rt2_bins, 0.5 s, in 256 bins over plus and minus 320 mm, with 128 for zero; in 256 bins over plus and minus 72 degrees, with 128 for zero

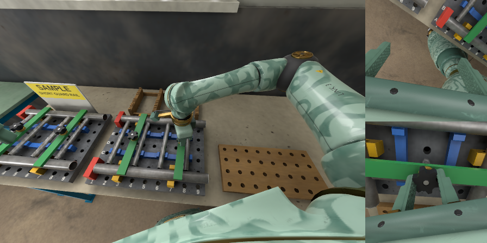R 387 -82 106, 0 1 -100, 100 -3 0, 34. L 347 332 327, 0 -1 -100, 0 -100 1, 110. Base. Head -15 51. Camera 140 -20 524, 61 -16 -77, -26 -97 0

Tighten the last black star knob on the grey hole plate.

0 128 128 128 127 129 29 199 128 128 128 128 128 128 0 128 128 128 128 128
